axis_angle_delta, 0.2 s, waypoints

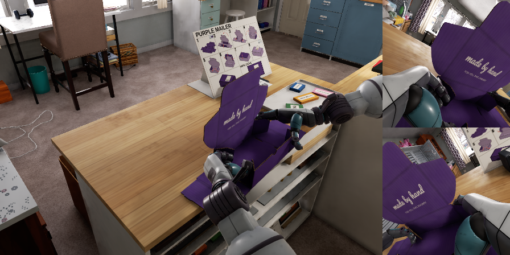R 525 -110 46, -2 91 -40, 100 1 -3, 119, tips 21 -39 135, 30 153 137, 6 155 137. L 522 75 37, 6 -90 -44, -100 -7 2, 45, tips 21 -24 153, 30 -90 155, 6 -89 154. Base. Camera 105 647 652, 61 -56 -57, -68 -74 0

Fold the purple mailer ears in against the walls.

right position: 0.0 0.0 -0.1; rotation: -0.13 -0.16 0.98 0.6; thumb: 0.0 0.1 0.1; index: 0.0 -0.1 0.1; middle: 0.0 -0.1 -0.1
left position: 0.0 -0.3 0.0; rotation: 0.17 -0.04 -0.98 0.2; gripper: 5.6; thumb: 0.1 0.7 0.0; index: 0.0 -0.7 0.0; middle: 0.0 -0.5 0.0
base: 0.0 0.0 0.0
